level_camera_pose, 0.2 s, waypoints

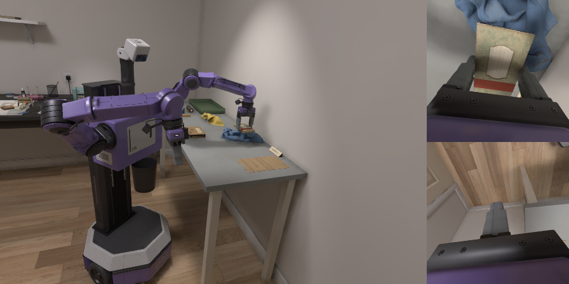R -88 405 763, 18 98 -9, -31 15 94, 0. L 226 466 1383, 0 100 0, 92 0 40, 75. Base. Camera 569, 3 39 92, 100 -9 0
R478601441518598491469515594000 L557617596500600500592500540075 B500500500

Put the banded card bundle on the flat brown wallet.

R480607448526596492444521580000 L558617581500600500592500538066
